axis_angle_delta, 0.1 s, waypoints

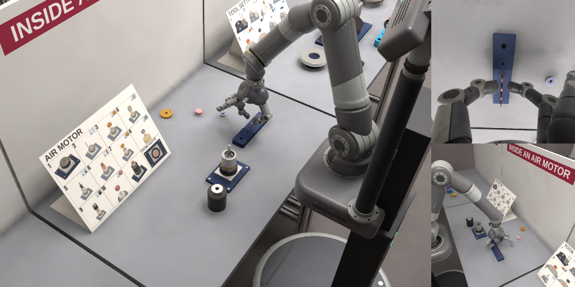R 471 -102 67, 0 0 -100, 100 1 0, 16, tips 0 -21 158, 30 124 157, 0 18 160, -30 125 157. Base. Camera -190 1100 1311, 40 -58 -71, -82 -57 1

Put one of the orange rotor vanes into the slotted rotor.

position: 0.0 0.0 -0.4; gripper: 1.7; thumb: 0.0 0.1 0.0; index: 0.0 0.0 0.0; middle: 0.0 -0.1 0.0; ring: 0.0 0.0 0.0
base: 0.0 0.0 0.0
